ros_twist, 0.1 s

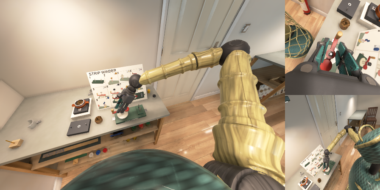R 547 58 102, -15 56 -82, 97 25 -1, 30. Base. Camera 130 -17 635, 69 -14 -71, -20 -98 0

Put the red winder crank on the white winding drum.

twist: {linear: {x: 0.002, y: 0.009, z: -0.030}, angular: {x: 0.00, y: 0.00, z: 0.00}}
gripper: {position: 0.017}
cmd_vel: {linear: {x: 0.000, y: 0.000}, angular: {z: 0.00}}
